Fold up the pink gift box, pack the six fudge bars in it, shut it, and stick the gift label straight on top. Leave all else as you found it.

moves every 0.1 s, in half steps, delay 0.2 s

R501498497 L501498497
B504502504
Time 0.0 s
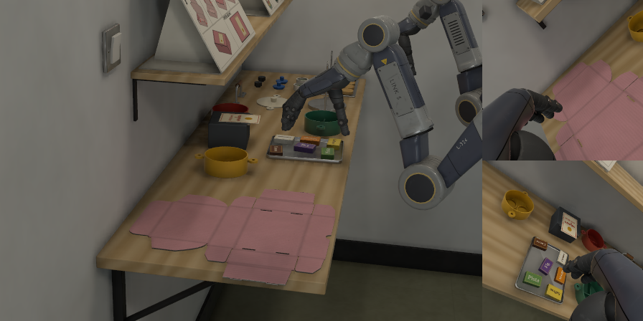C521 R600632757500600500406500534096t515488623i521606624m504606625r487607622l472604602e653648729 L543633641500600500594500465096t515512623i521394624m504394625r487393622l472396602e595649607

B515507514
B528514526
B536519534
B539520537
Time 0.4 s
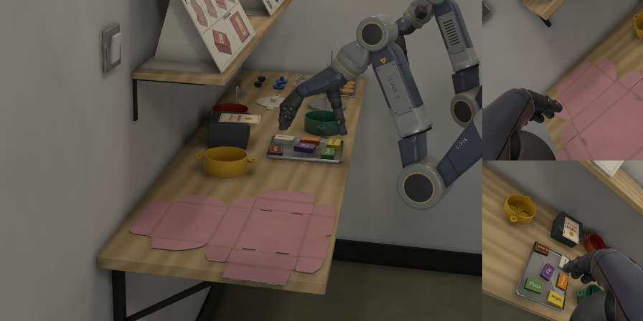C521 R593631754499600499405499532096t515488623i521606624m504606625r487607622l472604602e649648729 L540632637499600499595500468096t515512623i521394624m504394625r487393622l472396602e592649606

B536518534
B526514525
B512507512
hold
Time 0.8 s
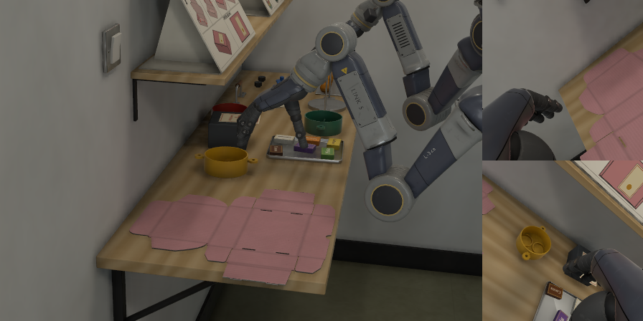C521 R559632742501600500402501522096t515488623i521606624m504606625r487607622l472604602e620648723 L518634619501600500598499478096t515512623i521394624m504394625r487393622l472396602e577649595

L514494505
hold
hold
hold
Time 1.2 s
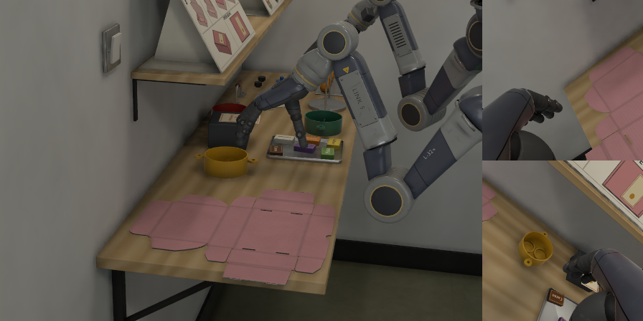C521 R560631741500600500402500521096t515488623i521606624m504606625r487607622l472604602e615648721 L520632618500600500598500479096t515512623i521394624m504394625r487393622l472396602e574649592

hold
hold
hold
hold
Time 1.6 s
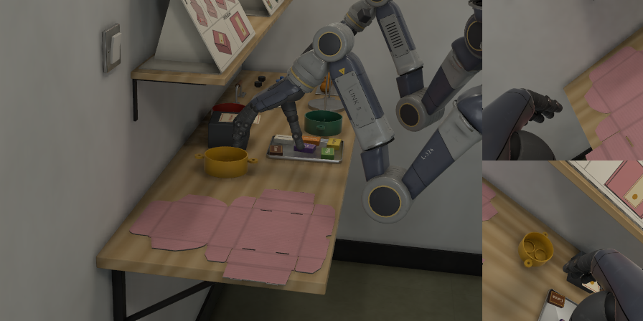C521 R558632740500600500402500521096t515488623i521606624m504606625r487607622l472604602e615648721 L518633618500600500598500479096t515512623i521394624m504394625r487393622l472396602e574649592

hold
Li499500500m500504500
Li498500500m500524497r500516501l500505502
Li496500500m501550480r500543492l502529507
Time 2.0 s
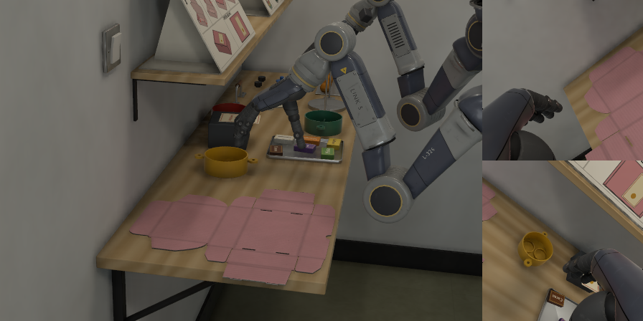C521 R558632741500600500402500521096t515488623i521606624m504606625r487607622l472604602e615648721 L519633618500600500598500479096t515512623i521394624m504394625r487393622l472396602e574649592

Li495500500m502554456r502562465l506558491
Lm502533457r503547448l507558463
Lm501512474l505531455
Ll501507468
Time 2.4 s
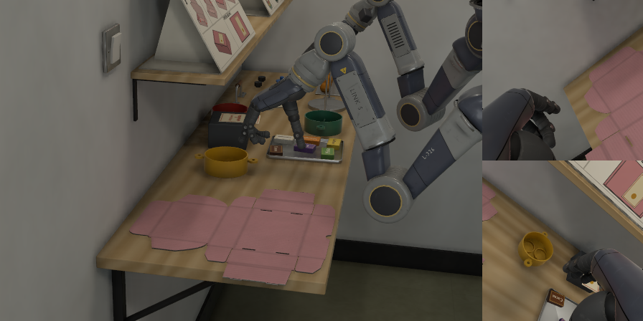C521 R558632740500600500402500521096t515488623i521606624m504606625r487607622l472604602e615648721 L519633618500600500598500479074t515512623i516395624m505451593r488451600l475444603e574649592

Lm500501495l500500490
Lr500499496l500500495
Ri499500500m500496500 Lr500499496
Ri497500500m500476497r500484501l500495502
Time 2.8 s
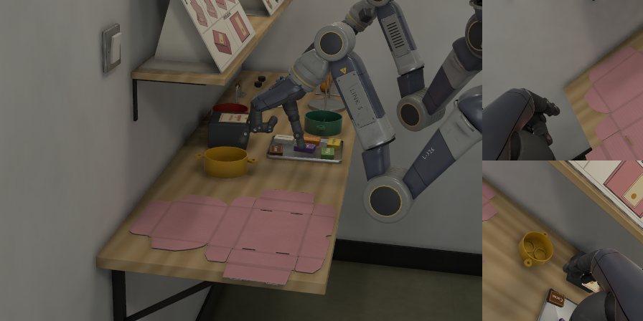C521 R558632740500600500402500521096t515488623i521606624m504606625r487607622l472604602e615648721 L518633618500600500598500479071t515512623i515396624m506456576r490461570l479462562e574649592

Ri496500500m501450480r500456492l502471507
Ri495500500m502446456r502438465l506442491
Rm502467457r503453448l507442463
Rm501488474r502480458l505469455
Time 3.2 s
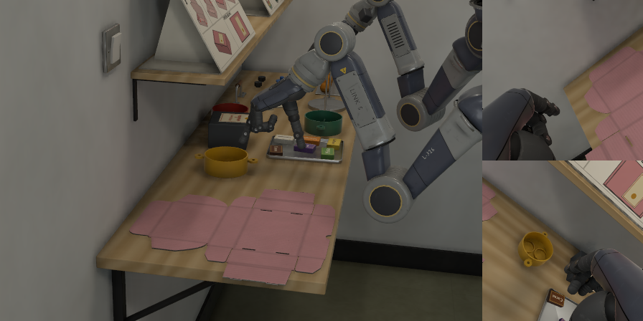C521 R558632740500600500402500521082t515488623i518605624m505566614r487573618l473584608e615648721 L518633618500600500598500479071t515512623i515396624m506456574r490460566l478461560e574649592

Rr501497481l501493468
Rm500499495l500500490
Rr500500498l501500498
Rr500500498l501500498
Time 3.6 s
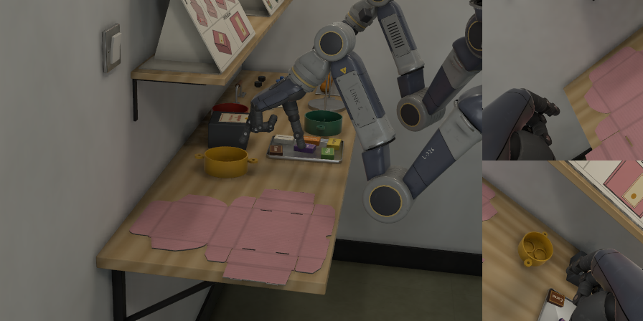C521 R558632740500600500402500521072t515488623i515605624m506544578r490540570l479539563e615648721 L518633618500600500598500479071t515512623i515396624m506456574r490460566l478461560e574649592

Rr500500498
Rr500500498
Rl500500499
Rr500501499
Rl500501499
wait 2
R488512484500494500500t500505502i500489502 L495512495500506502500t500495501i500506501
R470528470500486502500t500512502i500483502 L485528491500514502500t500488501i500512501
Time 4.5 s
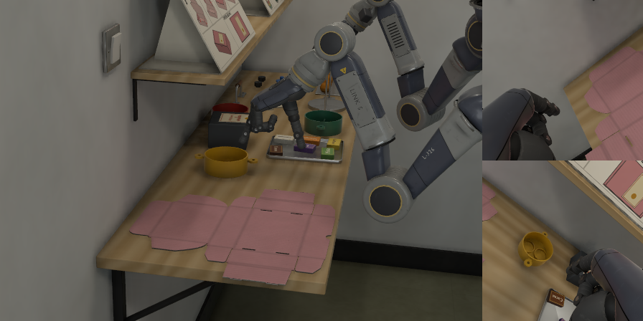C521 R558632740500600500402500521072t515488623i515605624m506544574r490540566l479539559e615648721 L518633618500600500598500479071t515512623i515396624m506456574r490460566l478461560e574649592

R454542456500478502500t500511501i500485501 L476540487502522501500t500487501i500511500
R445552445500474502500t500512500i500489500 L469550485502526501500t500487500i500507499
R438560439499470504500t500510500i500489500 L465558484503530503500t500488500i500508499
R433564436499468504500t500511500i500489500 L463564482503532505500t500487500i500512500
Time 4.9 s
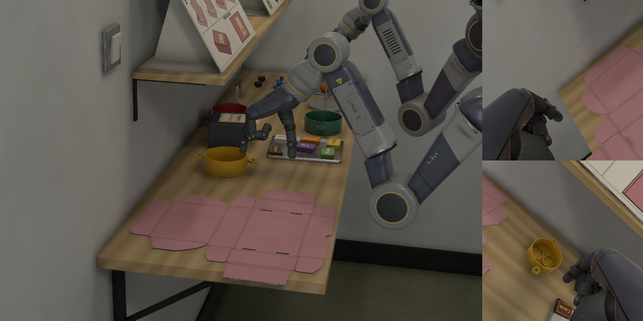C521 R552637735500600500401500511054t515498625i515590626m506544574r490540566l479539559e615650717 L515639617500600500595501470054t515501624i515409626m506456574r490460566l478461559e577652589

R430566435499468504500t500511500i500489500 L462566480503534505500t500488500i500512500
R430568435499466506500t500510500i500489500 L462568480503534503500t500489500i500512500
R430568435501466506500t500509500i500494500 L463566482503534503500t500491500i500511500
R431566437501468504500t500509500i500495500 L463564484501532504500t500492500i500505500
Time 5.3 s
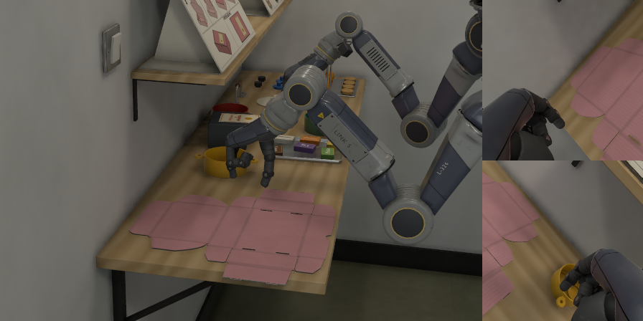C521 R537652722498600499401498488034t515511625i515577626m506544574r490540566l479539559e615654710 L507652613498600502585503448033t515486624i515421625m506456574r490460566l478461559e582656584

R436560442499470504500t500499500 L468556485501528506500t500498500i500504500
R444552450499474506500t500510498i501486497m500500499r500500498l500500499 L472548486503524503500t500497500
R457538461499480506500t500503500i500499500m500499500r499500500l500499500 L479536489503520503500t500497499i500506499
R470528470499486504500t501510498i501492498m500500499r500500499l500500499 L486526493501516504500t501486497i502516496m500500497r500500498l501499498
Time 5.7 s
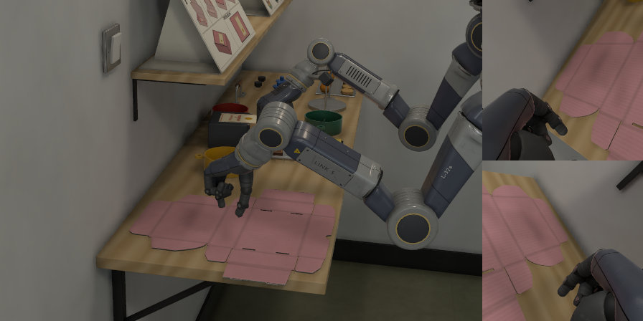C521 R522666708496600498407496464021t515520625i515569626m506544574r490540566l479539559e612654707 L498667610496600504570506429019t515477624i515430626m506456574r490460566l478461559e582656580

R484514483500492502500t500501500i499506501m500500501r500500501l500500501 L493514496t500496499i500504499m500501500r500500499l501500500
Lt500502501i499495501m500500501r500500501l500500501
L502498500500500500500r500500501
hold
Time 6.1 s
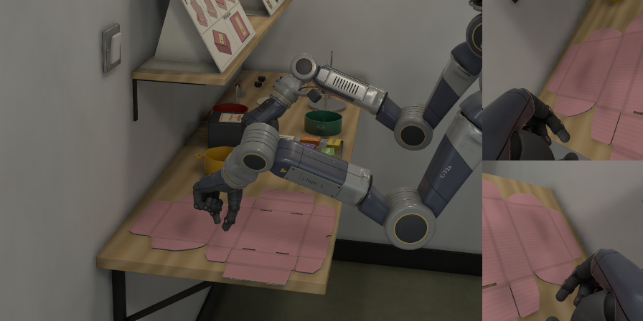C521 R514673702494600497412494453010t516528623i516562624m506544573r490540565l479539559e609653706 L494673609495600506561507421004t516468623i517441623m506457572r490460565l479461558e580655579

Lt500502500
L502498500
hold
R504496499 L504496499
hold
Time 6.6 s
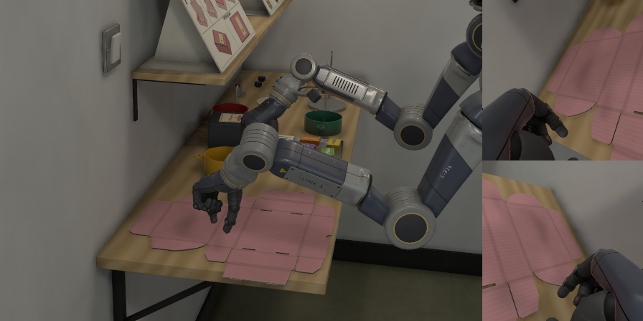C521 R514673702494600497412493453014t515526624i515568625m506544575r490540566l479539560e609653706 L494673609496600506561507421015t515475624i515432625m506456574r490460566l478461560e580655579

hold
hold
R495514497493486506500 L498512509507514504500
R491528496489472513500 L494528518514528507500
R487534497487466515500 L493534522518534508500
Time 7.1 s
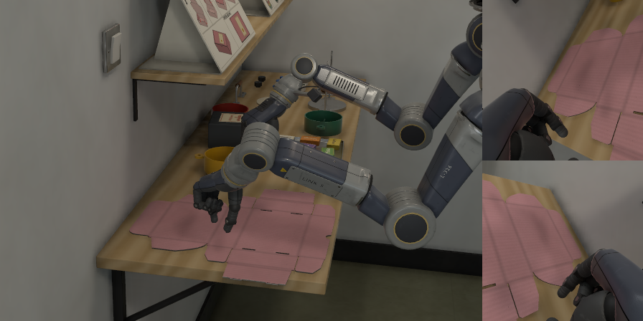C521 R515673702494600497412493453014t515526624i515568625m506544575r490540566l479539560e609653706 L495673608496600506561507421016t515475624i515432625m506456574r490460566l478461560e580655579

R487536497485464516500 L493536522521536509500
R489536497485464516500 L493538520521536509500
R489538497487466515500 L493538520518534508500
R491546496489470513500 L497546519516530508500
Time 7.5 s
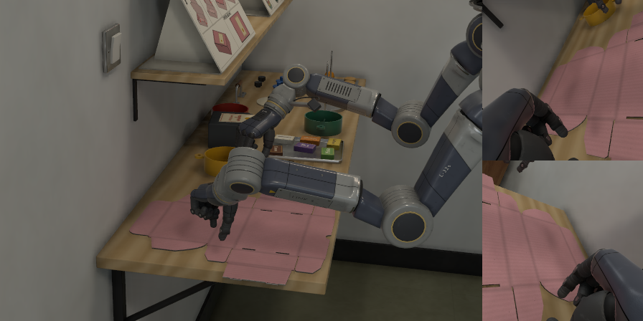C521 R511680700486598485427480435015t515526624i515568625m506544575r490540566l479539560e607652707 L493680614493598520540521411016t515475624i515432625m506456574r490460566l478461560e578653578

R495554495490476511500 L498552515512524507500
R499548496 L500548508
R501534498499496502500 L503534503502504501500
R501516498 L504518501
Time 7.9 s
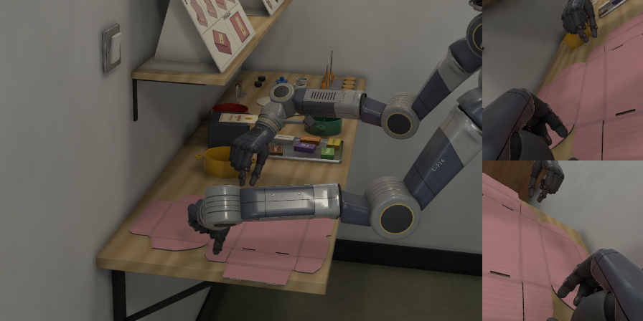C521 R509690699482594473446467423015t515526624i515568625m506544575r490540566l479539560e601647709 L491690618494594533518533407016t515475624i515432625m506456574r490460566l478461560e572649578

R502504500
hold
hold
Rt500499501
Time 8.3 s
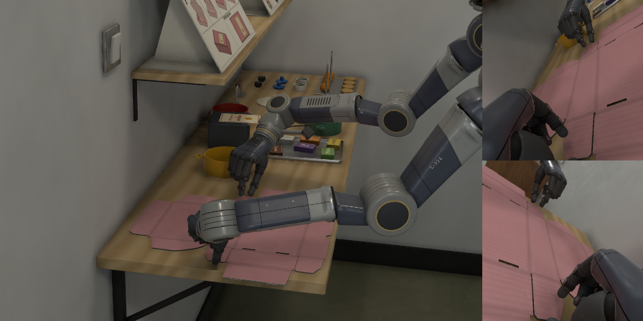C521 R508695699481594472448466422014t515526624i515568625m506544575r490540566l479539560e599646708 L491695619494594534516535408015t515475624i515432625m506456574r490460566l478461560e571648578

hold
R501500498t499498501 L502500500t499500501
R501504496 L502504501
Rt499497500 L503504503
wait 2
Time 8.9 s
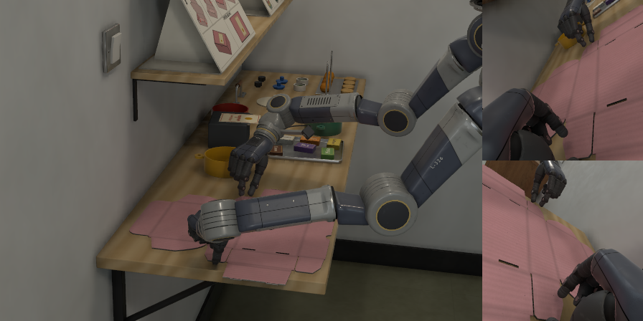C521 R508695699481594472447466422014t515526625i515568625m506544575r490540566l479539560e599646708 L491695619494594534516535408015t515474625i515432625m506456574r490460566l478461560e571648578

Lt500501500
hold
R502504493 L503504503t500502500
R501502489t499497501 L506502509
R502502485 L507502513
R502504481 L506502517
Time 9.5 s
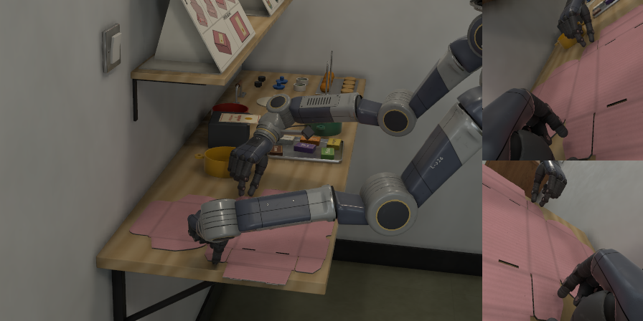C521 R508695698481594472447466422015t515525624i515568625m506544575r490540566l479539560e599646708 L491695619494594534516534407015t515474625i515432625m506456574r490460566l478461560e571648578

R500504482t501500500 L506502515
R501504487
R502502491t502502500 L505500505
R502494493t503503500 L505494503
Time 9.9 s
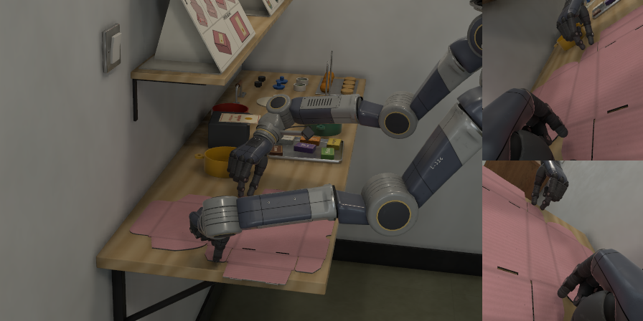C521 R508695696481594472447466422018t513522625i515568625m506544575r490540566l479539560e600647707 L492695622494594534516534407017t514477625i515432625m506456574r490460566l478461560e571648579

R502484493t504504500 L503484503t503497499
R502474491t504506500 L503472505
R503466487t503507499 L507464511t503494499
R502460481t503509499 L509462518t503493499
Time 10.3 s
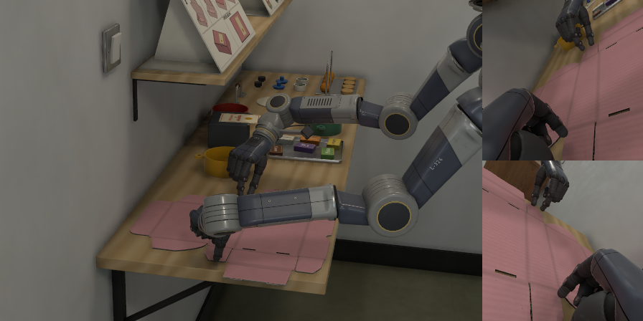C521 R508693695481594472447466422020t514520625i515568625m506544575r490540566l479539560e600648707 L492693623494594534516534407020t514479625i515432625m506456574r490460566l478461560e572649579

R498460474 L508462525t503491499
R496466466t504510498 L510466533t504490499
R495474462t504512498 L511474536t504489498
R494484460t504512498 L511482536t505488498
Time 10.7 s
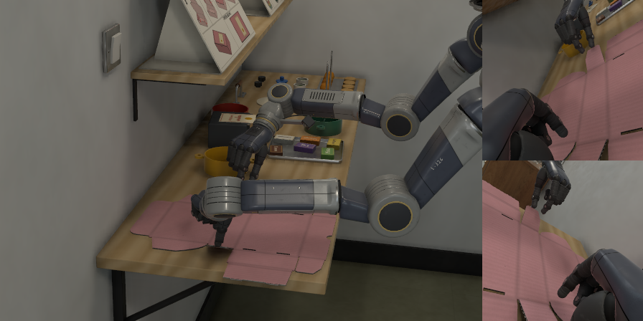C521 R507684692481594472447466422020t514520625i515568625m506544575r490540566l479539560e601648706 L493684626493594533516534407021t513480625i515432625m506456574r490460566l478461560e573649581

R494494468t504511498e499500496 L510494531t505488498
R497504480 L504504517
R500502502 L501502496t502499501
R506494523t499497501 L498492474t500503502
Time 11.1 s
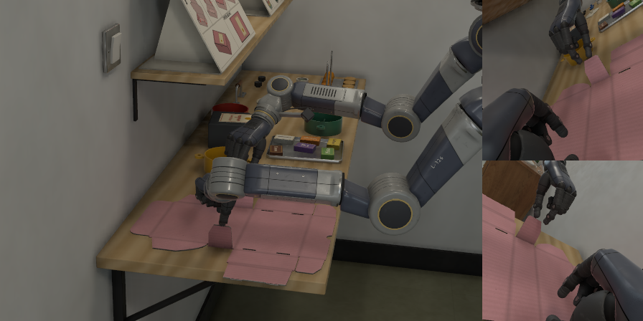C521 R506680686481594472447466422009t517531623i515568625m506544575r490540566l479539560e600648705 L494680632494594533516534407010t517469623i515432625m506456574r490460566l478461560e573650583

R511500545t498495501 L493498454t499505502
R516518558t497494501 L490518441t498506501
R516540556t498494501 L492542442t497506501
R512554540t498496501 L493556456
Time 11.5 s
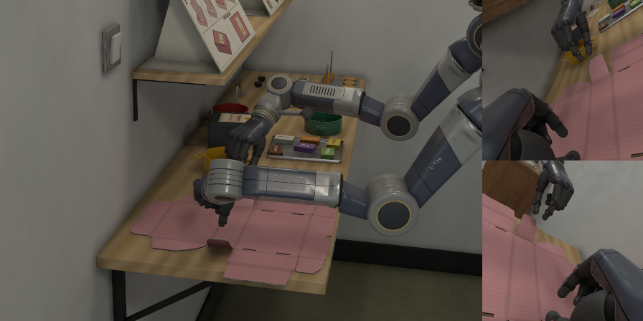C521 R507681692481594472447466422010t517531623i515568625m506544575r490540566l479539560e601647708 L493680625494594534516534407010t518469624i515432625m506456574r490460566l478461560e572649580

R505554511 L497554486
R497542478 L505540521
R493516456t500499500 L511514543
R492486452 L513486546
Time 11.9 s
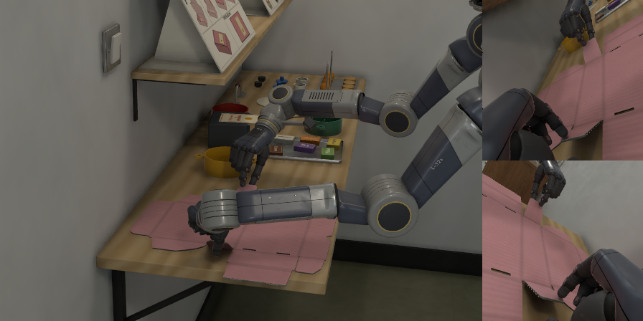C521 R509692698481594471447466422015t515526624i515568625m506544575r490540566l479539560e600647708 L491692619494594534516535408015t515474625i515432625m506456574r490460566l478461560e571648578

R492466452 L513466546
R492462450 L514462548
R493472446 L515472552
R490486443t500501500 L514486556
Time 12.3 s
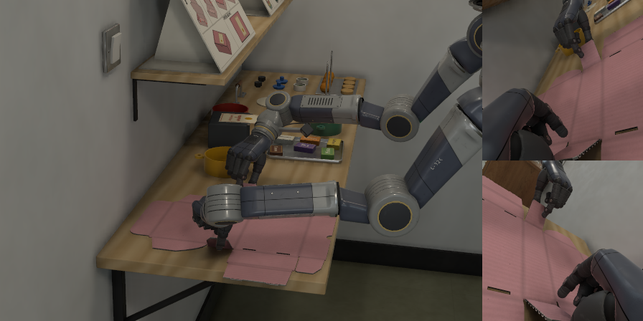C521 R507690690481594472447466422016t515525624i515568625m506544575r490540566l479539560e601649705 L493689628494594534516534407015t515475625i515432625m506456574r490460566l478461560e573650581

R490502445 L513502554t500499499
R492514452 L511514547
R495524462t501503500 L511524536
R497528472 L509528527t501498499
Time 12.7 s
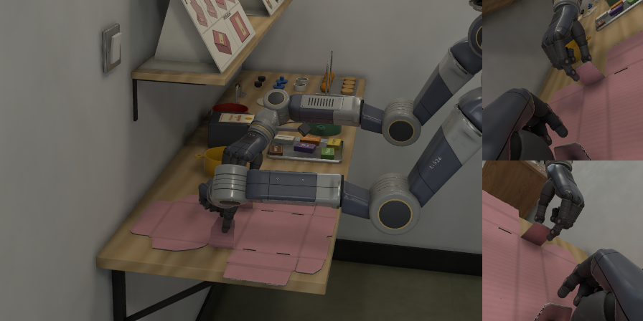C521 R504687677481594472447466422017t514524624i515568625m506544575r490540566l479539560e600650700 L496687641494594534516534407017t515476625i515432625m506456574r490460566l478461560e575651586

R500524482 L506524517t501498500
R500514490 L504512507t501498500
R502492500 L502492500
R504468507 L500470492
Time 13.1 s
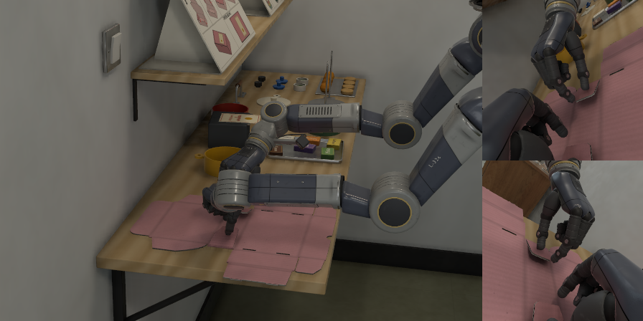C521 R503692671481594472447466422014t515526624i515568625m506544575r490540566l479539560e599650698 L497692646494594534516534407015t515475624i515432625m506456574r490460566l478461560e576651588

R507446519e501494520 L497446480
R508428533 L496428466
R526426545500498502500t500499500 L506426449t500501500
R555440555500496502500 L528440429500504502500
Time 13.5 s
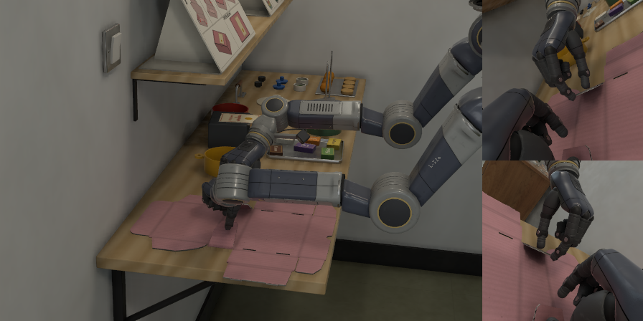C521 R503686673481594472447466422014t515526624i515568625m506544575r490540566l479539560e600650700 L497686645494594534516534407014t515474624i515432625m506456574r490460566l478461560e576651587

R582460556502494501500 L551460413499506502500
R599480552503492503500 L568480409499508502500
R609504539500492502500 L581504418500508502500
R609530523500494498500 L589530435500506500500
